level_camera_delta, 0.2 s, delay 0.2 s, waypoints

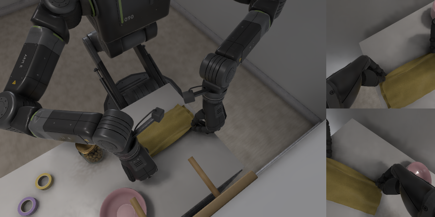R -74 636 215, -12 90 42, 51 42 -75, 0, tips 13 48 122, 22 48 125, 1 51 126, -13 47 122, -28 49 109. L 84 636 322, -42 88 21, -52 -42 74, 0, tips 15 -40 125, 22 -52 126, 4 -49 125, -13 -47 121, -28 -49 109. Camera 660, -3 85 52, 100 3 0

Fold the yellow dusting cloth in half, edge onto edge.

R512500501500501500500t507530482i496481490m504487493l500501500 L512500500499501500500t501479492i498514494m500504498l500499500
